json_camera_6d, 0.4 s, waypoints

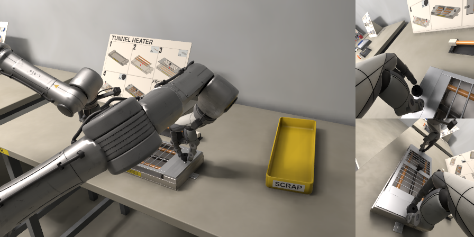R 21 103 984, 6 89 45, -75 -26 60, 9, tips 16 33 134, 17 68 135, 7 48 68, -11 47 60. L -279 37 1165, 5 89 46, 43 40 -81, 22, tips 14 -24 134, 16 -78 136, 7 -47 79, -11 -44 71. Base. Camera 605, -6 -89 -46
{"right": {"position": [0.021, 0.103, 0.984], "rotation": [-0.654, 0.377, -0.656, -0.755, -0.260, 0.603], "gripper": 0.009, "thumb": [0.016, 0.033, 0.134], "index": [0.017, 0.068, 0.135], "middle": [0.007, 0.048, 0.068], "ring": [-0.011, 0.047, 0.060]}, "left": {"position": [-0.279, 0.037, 1.165], "rotation": [0.903, -0.240, 0.355, 0.425, 0.397, -0.813], "gripper": 0.022, "thumb": [0.014, -0.024, 0.134], "index": [0.016, -0.078, 0.136], "middle": [0.007, -0.047, 0.079], "ring": [-0.011, -0.044, 0.071]}, "base": [0.000, 0.000, 0.000]}

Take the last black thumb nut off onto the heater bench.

{"right": {"position": [0.021, 0.103, 0.984], "rotation": [-0.654, 0.378, -0.656, -0.754, -0.260, 0.603], "gripper": 0.000, "thumb": [0.017, 0.049, 0.130], "index": [0.019, 0.051, 0.130], "middle": [0.007, 0.048, 0.068], "ring": [-0.011, 0.046, 0.061]}, "left": {"position": [-0.279, 0.036, 1.164], "rotation": [0.928, 0.117, -0.353, -0.367, 0.441, -0.819], "gripper": 0.022, "thumb": [0.014, -0.024, 0.134], "index": [0.016, -0.077, 0.136], "middle": [0.007, -0.047, 0.079], "ring": [-0.011, -0.044, 0.071]}, "base": [0.000, 0.000, 0.000]}
